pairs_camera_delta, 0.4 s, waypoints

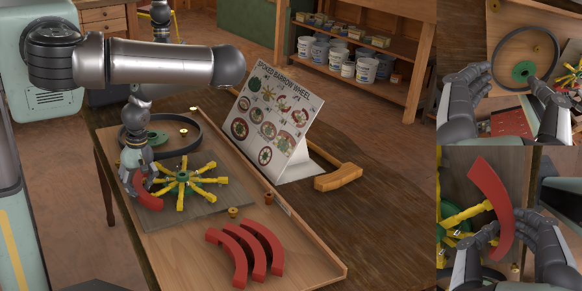R -233 122 1346, -6 87 50, -90 17 -41, 23, tips 0 -24 145, 23 14 146, 0 16 146, -23 14 146. L -203 -258 1728, 3 96 27, 43 23 -87, 64, tips 0 42 145, 23 -39 147, 0 -39 147, -23 -39 147. Base. Camera 1587, 0 -87 -49

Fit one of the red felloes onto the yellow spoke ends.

R: position x=+0 y=-4 z=-1 rotation rx=-0.2 ry=+0.0 rz=+0.0 grip=+2 thumb thumb_x=+0 thumb_y=-1 thumb_z=+0 index index_x=+0 index_y=+1 index_z=+0 middle middle_x=+0 middle_y=+1 middle_z=+0 ring ring_x=+0 ring_y=+1 ring_z=+0 | L: position x=+0 y=+0 z=+0 rotation rx=+0.2 ry=+0.1 rz=-0.1 grip=+1 thumb thumb_x=+0 thumb_y=+0 thumb_z=+0 index index_x=+0 index_y=+0 index_z=+0 middle middle_x=+0 middle_y=+0 middle_z=+0 ring ring_x=+0 ring_y=+0 ring_z=+0 | base forward=+0 left=+0 turn_left=+0.0
